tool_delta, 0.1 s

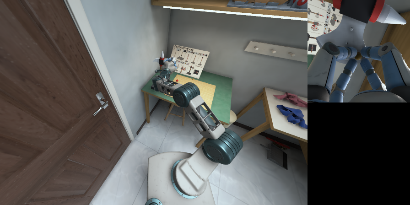R 151 436 814, 34 1 94, 41 -90 -14, 18, tips 0 -18 157, 19 0 157, 0 18 157, -18 0 157. Base. Camera 772, 0 77 64, 100 0 0

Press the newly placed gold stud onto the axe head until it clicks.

R500501485500500500501t500500500i500500500m500500500r499500500 B500500500
